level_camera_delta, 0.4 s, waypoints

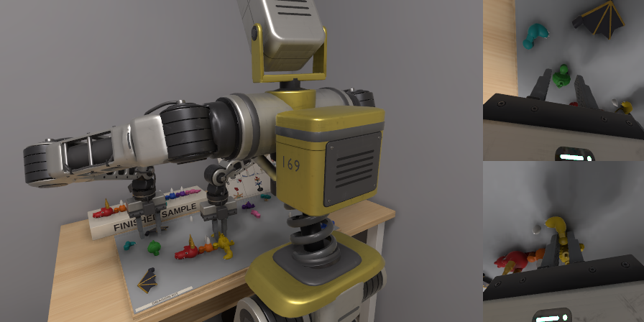R -91 481 806, 0 100 0, 92 0 40, 16. L -313 447 784, 0 100 -1, 85 0 52, 43. Base. Camera 516, -1 27 96, 100 4 0

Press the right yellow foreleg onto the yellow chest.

R500510500500500500484 L500500500
